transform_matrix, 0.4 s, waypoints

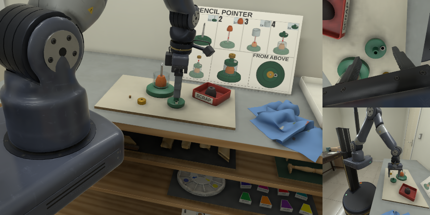R 521 -5 71, -1 1 -100, -87 -50 0, 72. Base. Camera -215 -417 451, 74 47 -47, 56 -83 5
matrix: 0.500 -0.866 -0.008 0.521 -0.866 -0.500 0.007 -0.005 -0.009 0.003 -1.000 0.071; gripper: 0.072
base: 0.000 0.000 0.000

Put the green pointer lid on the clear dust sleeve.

matrix: 0.500 -0.866 -0.009 0.521 -0.866 -0.500 -0.003 -0.003 -0.002 0.009 -1.000 0.030
